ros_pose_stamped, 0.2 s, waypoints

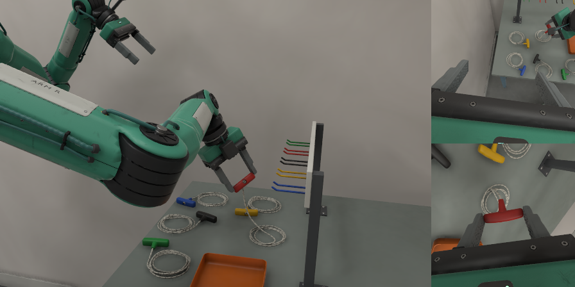R 691 -51 149, 49 -7 -87, 86 17 48, 64. L 509 293 434, 67 -29 -68, -53 -83 -18, 110. Camera 353 -878 511, 30 91 -29, 95 -31 0
right_pose: {position: {x: 0.6912, y: -0.0509, z: 0.1490}, orientation: {x: 0.629, y: 0.733, z: 0.137, w: 0.218}}
right_gripper: {position: 0.0638}
left_pose: {position: {x: 0.5093, y: 0.2927, z: 0.4336}, orientation: {x: 0.869, y: -0.293, z: 0.397, w: 0.033}}
left_gripper: {position: 0.1100}

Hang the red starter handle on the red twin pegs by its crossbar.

right_pose: {position: {x: 0.7015, y: -0.0438, z: 0.1739}, orientation: {x: 0.534, y: 0.805, z: 0.084, w: 0.246}}
right_gripper: {position: 0.0542}
left_pose: {position: {x: 0.5094, y: 0.2928, z: 0.4334}, orientation: {x: 0.869, y: -0.293, z: 0.397, w: 0.032}}
